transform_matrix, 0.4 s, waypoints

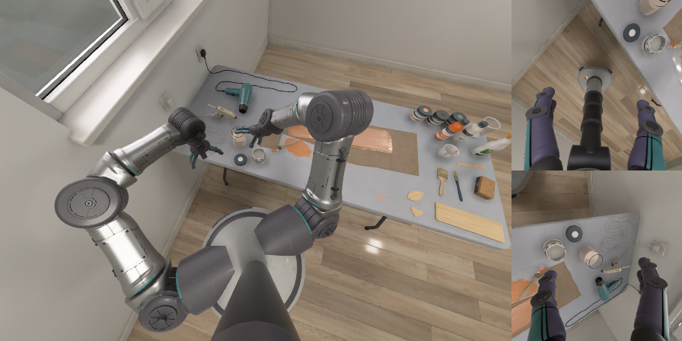R 376 -170 321, 44 28 -85, 58 63 51, 83, tips 0 -50 96, 8 49 97, -8 49 97. L 326 2 379, 0 0 -100, 0 -100 0, 83, tips 0 50 96, 8 -49 97, -8 -49 97. Camera 32 -26 873, 35 -18 -92, -45 -89 0
right matrix: -0.680 0.584 0.443 0.376 0.724 0.631 0.279 -0.170 -0.117 0.511 -0.852 0.321; gripper: 0.083; thumb: 0.000 -0.050 0.096; index: 0.008 0.049 0.097; middle: -0.008 0.049 0.097
left matrix: 1.000 0.001 0.000 0.326 0.001 -1.000 0.000 0.002 0.000 0.000 -1.000 0.379; gripper: 0.083; thumb: 0.000 0.050 0.096; index: 0.008 -0.049 0.097; middle: -0.008 -0.049 0.097

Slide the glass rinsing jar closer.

right matrix: 0.006 0.672 0.740 0.453 0.859 -0.383 0.341 -0.129 0.513 0.634 -0.579 0.364
